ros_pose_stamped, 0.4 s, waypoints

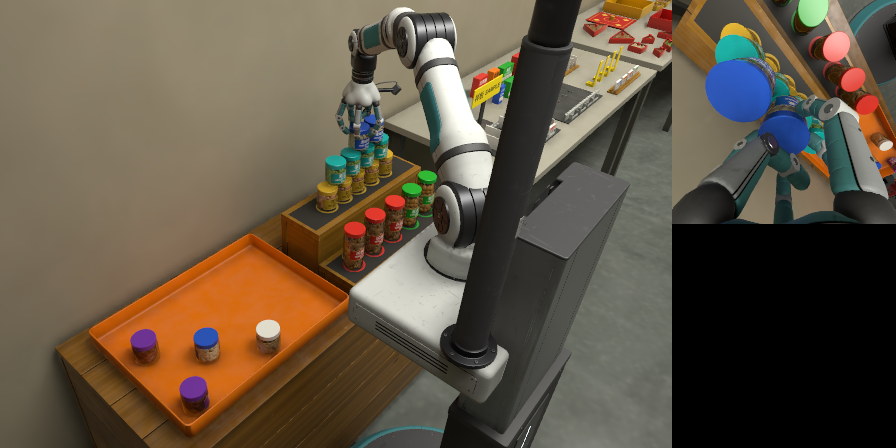R 614 -386 357, 0 0 -100, 9 100 0, 49, tips 0 28 100, 34 -11 148, 21 28 146, -21 27 147, -33 -12 148. Base. Camera -273 795 1141, 50 -62 -61, -76 -65 4
pose: {position: {x: 0.6138, y: -0.3864, z: 0.3569}, orientation: {x: -0.043, y: -0.999, z: 0.000, w: 0.000}}
gripper: {position: 0.0491}
thumb: {thumb_x: 0.0000, thumb_y: 0.0281, thumb_z: 0.0997}
index: {index_x: 0.0337, index_y: -0.0111, index_z: 0.1482}
middle: {middle_x: 0.0205, middle_y: 0.0284, middle_z: 0.1463}
ring: {ring_x: -0.0210, ring_y: 0.0274, ring_z: 0.1471}
little: {little_x: -0.0326, little_y: -0.0122, little_z: 0.1481}
base: {forward: 0.0000, left: 0.0000, turn_left: 0.000}

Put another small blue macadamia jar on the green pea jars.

pose: {position: {x: 0.6136, y: -0.3862, z: 0.3559}, orientation: {x: -0.044, y: -0.999, z: -0.001, w: 0.000}}
gripper: {position: 0.0661}
thumb: {thumb_x: 0.0000, thumb_y: 0.0280, thumb_z: 0.1005}
index: {index_x: 0.0475, index_y: -0.0155, index_z: 0.1481}
middle: {middle_x: 0.0287, middle_y: 0.0396, middle_z: 0.1463}
ring: {ring_x: -0.0291, ring_y: 0.0386, ring_z: 0.1471}
little: {little_x: -0.0469, little_y: -0.0166, little_z: 0.1479}
base: {forward: 0.0000, left: 0.0001, turn_left: 0.000}
